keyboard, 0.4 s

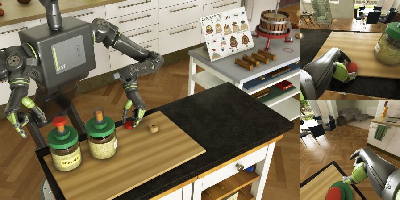R -385 655 834, 56 77 -31, -49 0 -87, 46, tips 15 5 124, 15 88 125, 7 43 74, -10 40 66, -22 39 60. L -101 859 1111, -35 81 -48, -81 0 59, 23, tips 15 -20 124, 15 -71 125, 6 -44 71, -10 -40 63, -21 -40 56. Base. Camera 888, -1 56 83, 100 2 0

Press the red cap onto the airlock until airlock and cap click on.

R> x1 L> r2 x15 middle 0 0 -4 ring 0 0 -4 little -1 0 -2
